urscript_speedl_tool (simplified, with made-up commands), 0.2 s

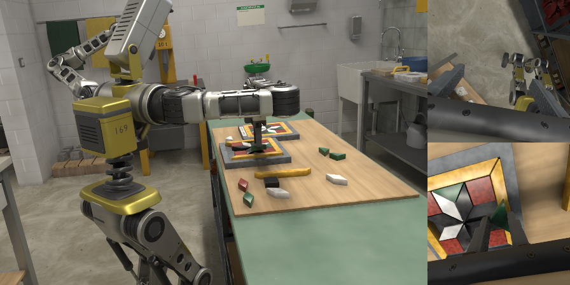R 130 417 1266, 0 100 -1, 7 -1 -100, 29. L -399 189 1569, 0 100 0, 77 0 -64, 110. Base. Camera 1368, -2 31 95, 100 8 0

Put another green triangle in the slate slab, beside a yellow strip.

right: speedl(in_tool([-0.043, -0.055, 0.015, 0.03, 0.01, -0.03]), a=5)
right: rq_move(210)
left: speedl(in_tool([0.000, 0.000, 0.000, 0.00, 0.00, 0.00]), a=5)
left: rq_move(0)
set_base([0.000, 0.000, 0.00])
